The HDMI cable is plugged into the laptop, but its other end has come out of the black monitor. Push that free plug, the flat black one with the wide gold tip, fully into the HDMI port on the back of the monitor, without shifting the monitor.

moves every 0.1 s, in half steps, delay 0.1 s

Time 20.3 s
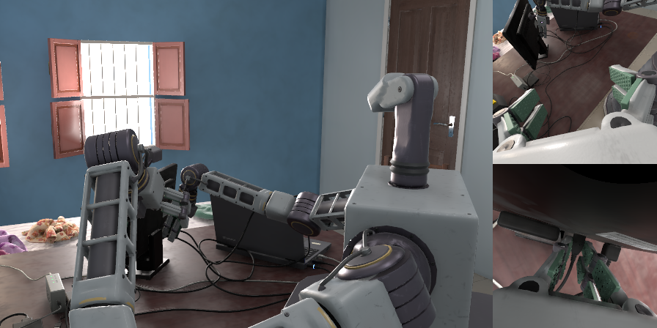C511 R434637647464592514526496596019e542601591 L454572484514567573599496485112e467595365

R494502498502500505500
hold
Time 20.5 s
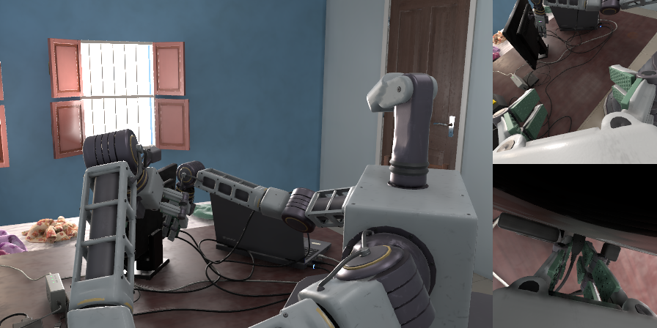C511 R434637647463592515526495596019e543602591 L454572483514567573599496484112e467595365

R496500499501500503500
R496498499 L501498498
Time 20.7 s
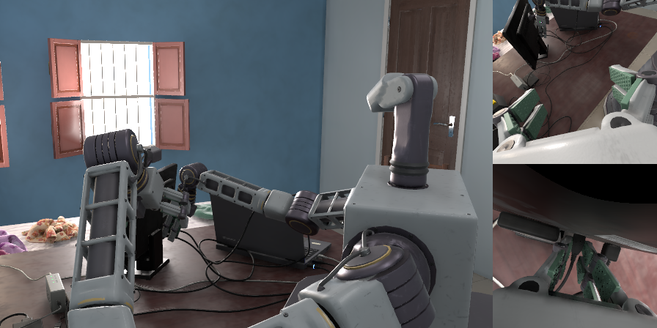C511 R434637647462591515526495596019e543602591 L454572484514567573599496485112e467595365

hold
R496498499500500500500
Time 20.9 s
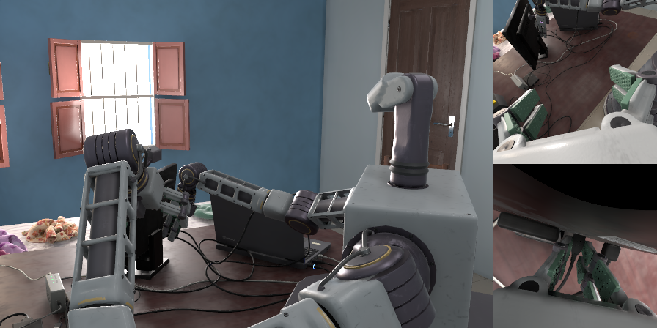C511 R434637647462591515526495596019e543602591 L454572483514567573599496485112e467595365

hold
hold
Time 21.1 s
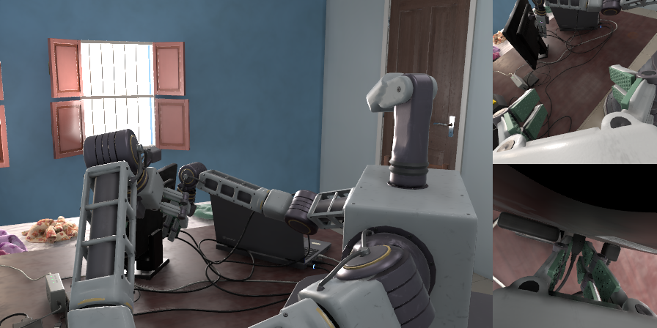C511 R434637647463592515526495596019e543602591 L454572484514567573599496485112e467595365

hold
R501498498
R503498497
R506498496
